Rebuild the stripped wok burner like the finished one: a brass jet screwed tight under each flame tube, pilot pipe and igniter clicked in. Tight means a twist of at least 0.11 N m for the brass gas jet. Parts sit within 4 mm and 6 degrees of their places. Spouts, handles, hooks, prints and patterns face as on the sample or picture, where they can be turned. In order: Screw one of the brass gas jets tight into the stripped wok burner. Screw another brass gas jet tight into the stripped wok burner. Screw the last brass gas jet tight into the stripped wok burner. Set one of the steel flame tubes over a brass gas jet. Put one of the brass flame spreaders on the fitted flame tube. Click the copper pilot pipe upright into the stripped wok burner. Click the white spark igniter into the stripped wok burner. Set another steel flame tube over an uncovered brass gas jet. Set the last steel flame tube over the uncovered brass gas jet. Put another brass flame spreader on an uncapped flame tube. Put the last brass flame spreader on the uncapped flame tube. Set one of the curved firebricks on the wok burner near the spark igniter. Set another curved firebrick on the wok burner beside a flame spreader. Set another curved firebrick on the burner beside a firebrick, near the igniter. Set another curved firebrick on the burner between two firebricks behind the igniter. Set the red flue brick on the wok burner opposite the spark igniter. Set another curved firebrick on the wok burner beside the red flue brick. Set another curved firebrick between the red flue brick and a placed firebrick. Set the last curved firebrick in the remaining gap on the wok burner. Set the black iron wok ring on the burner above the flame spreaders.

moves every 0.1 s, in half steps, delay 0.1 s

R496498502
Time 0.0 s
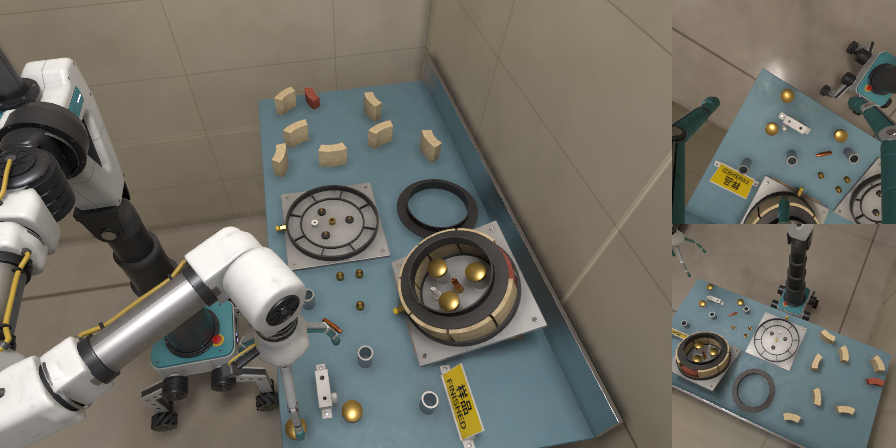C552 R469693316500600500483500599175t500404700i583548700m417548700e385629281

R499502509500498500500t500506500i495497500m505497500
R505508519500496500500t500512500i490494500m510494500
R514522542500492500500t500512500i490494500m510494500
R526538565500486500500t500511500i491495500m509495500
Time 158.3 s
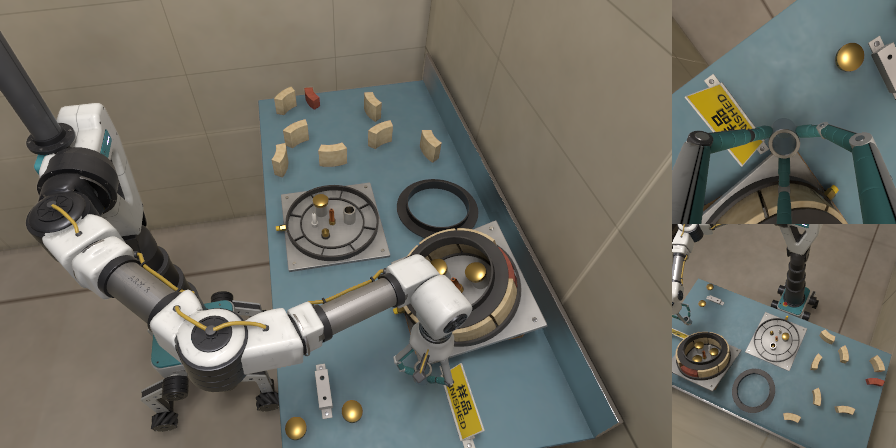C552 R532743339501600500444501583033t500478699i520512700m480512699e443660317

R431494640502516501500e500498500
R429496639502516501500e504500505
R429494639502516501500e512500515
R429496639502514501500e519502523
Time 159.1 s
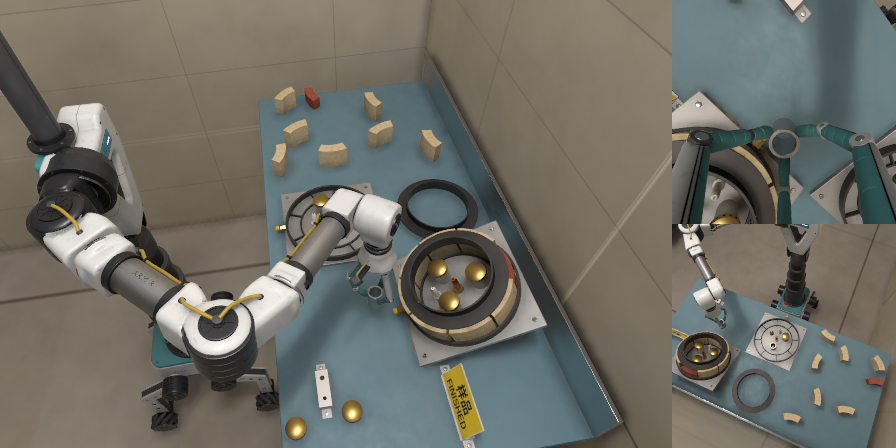C552 R508743390501600500460500592033t500477699i520511700m480512699e447659322

R429496639500516500500e537504562
R429496639499516502500e539504571
R431496640500514500500e539504578
R431496640502514501500e537506581
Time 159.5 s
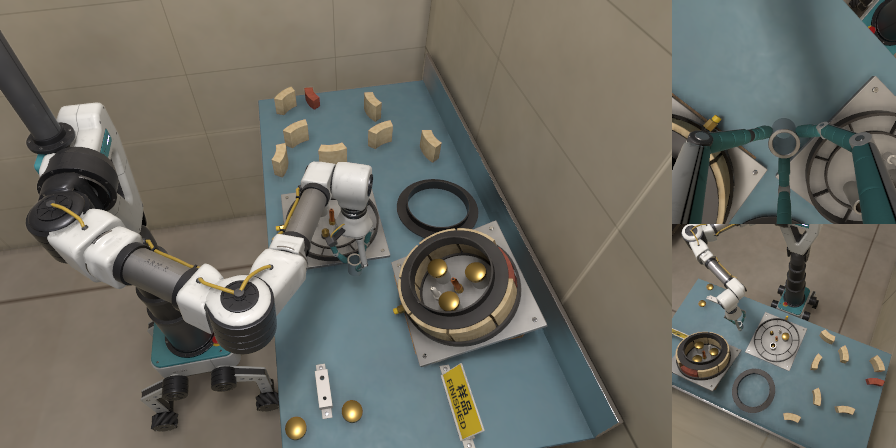C552 R498743411500600499468501595033t500477699i520511700m480512699e452659331

R429494639502514501500e533506584
R430494638502516501500e533506595
R431498636502514501500e529508598
R440518618502516501500e522518591
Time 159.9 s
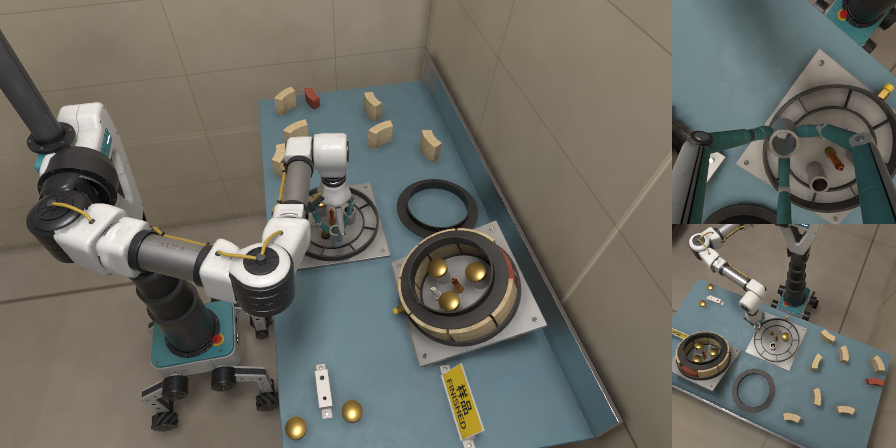C552 R485743438500600500477500597033t500477699i520511700m480512699e460660351

R453536593502516501500e514524572
R470546557500514500500e507530546
R484542526e503526523
R495526509
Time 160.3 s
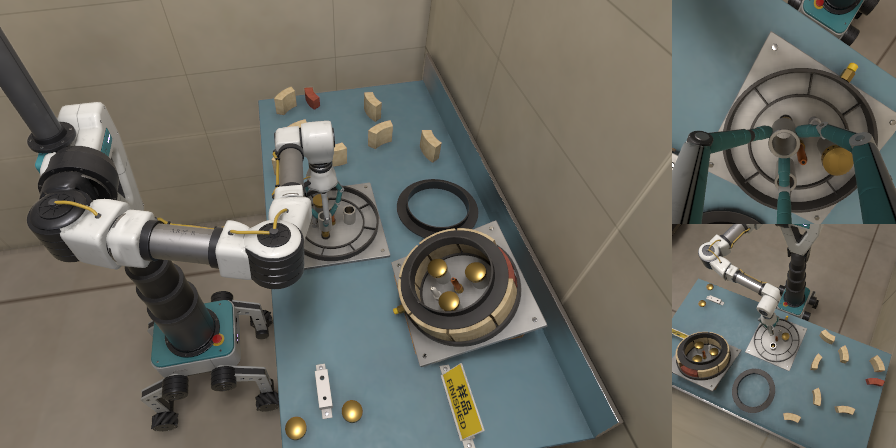C552 R479749450499600500485500599033t500477699i520511700m480512699e462663361

hold
hold
hold
R498508499502502501500
R497520498
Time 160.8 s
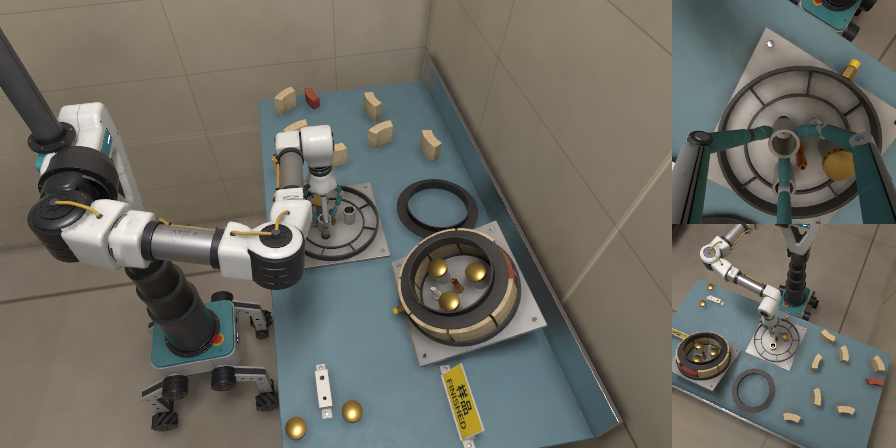C552 R479752451499600500486500599033t500477699i520511700m480512699e462665361

R497532498502500501500
R497536501
R497534501
R499526502
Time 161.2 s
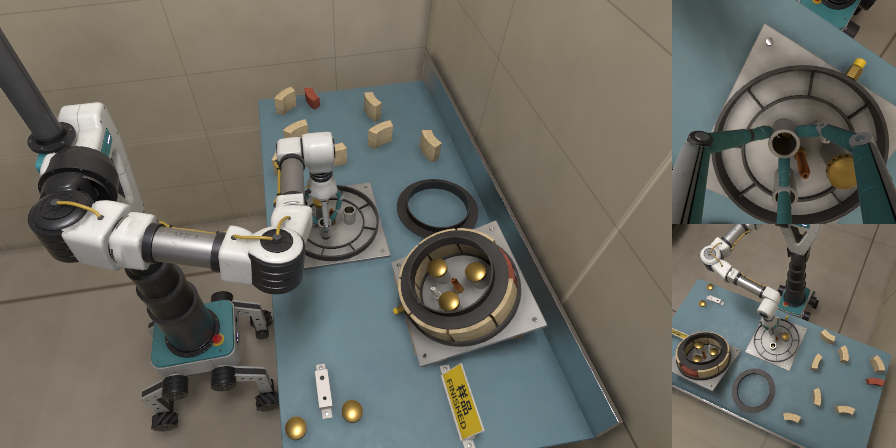C552 R478758450499600501486499599033t500477699i520511700m480512699e461669361

R497516501
R496506502
hold
hold
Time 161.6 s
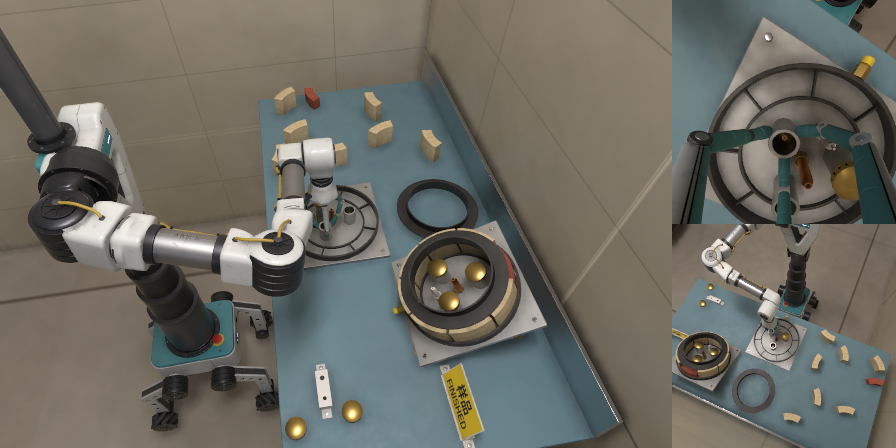C552 R479760450499600501486499599033t500477699i520511700m480512699e461670361

Rt500506499i491495498m508495498
Rt500499500i500500501m500500501
R499498502i501500500m499500500
Rt500498500i501501500m499501500
Ri502501499m498501499
Rt500498500m498501500
R497498501t500494500i505503500m495503500
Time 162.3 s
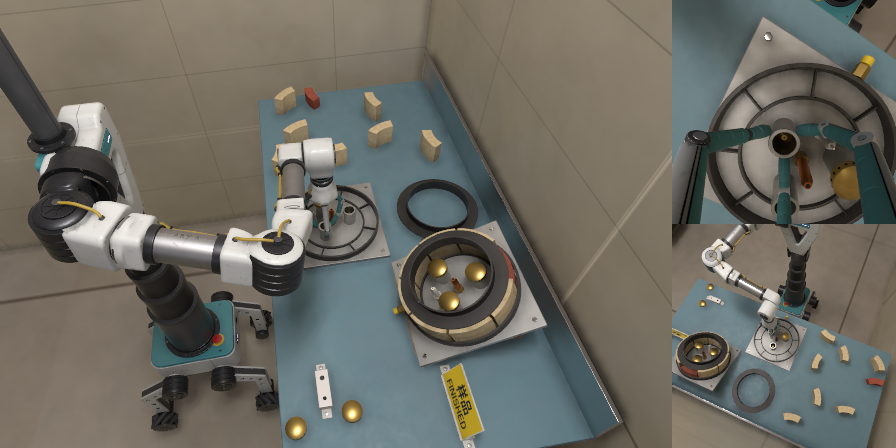C552 R479760450499600501486499599039t500475699i523513700m477513699e461670362

Rt500495500m496502500
hold
R497496501t500499500i501501500
R497484501500502500500
R499468497500506500500
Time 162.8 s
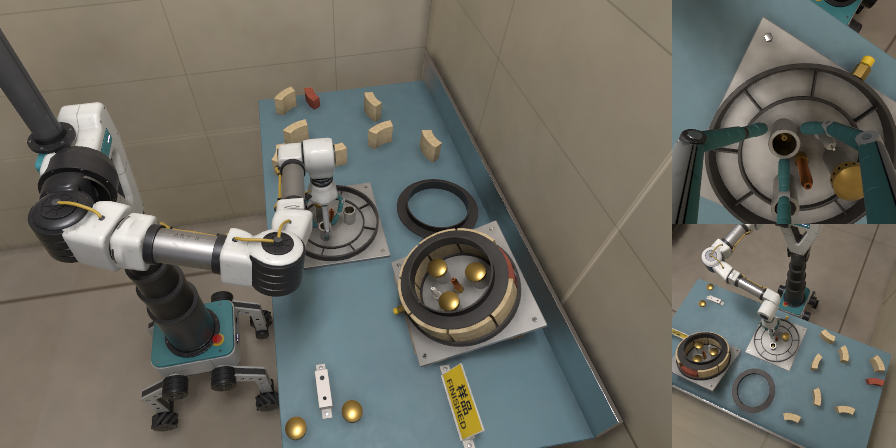C552 R479760450499600501486499599048t500469699i527515700m474515699e461670361

R501446475500512500500
R505436447500518500500t500497500i503501499m497501500
R511448406500520500500t500493500i506503499m494503500e483464410
R514470373500520500500t500494500i505503500
